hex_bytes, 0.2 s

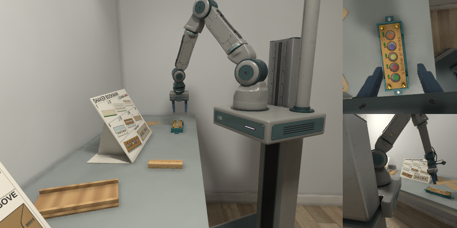R 46 239 1283, 3 96 29, 99 0 -11, 60. Base. Camera 362, -1 20 98, 100 3 0

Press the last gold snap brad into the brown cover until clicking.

9AB7E471F80180B800679800800800
